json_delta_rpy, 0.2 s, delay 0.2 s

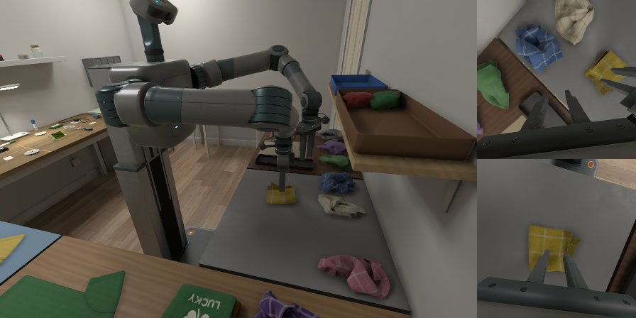R 514 76 802, 0 0 -100, -11 99 0, 36. L 606 234 880, 0 0 -100, -57 -82 0, 45. Camera 591 -769 1377, -27 85 -46, 96 28 -5

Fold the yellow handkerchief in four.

{"right": {"position": {"x": 0.8, "y": -9.6, "z": 3.7}, "rotation": {"roll": -0.1, "pitch": 0.1, "yaw": 0.7}}}
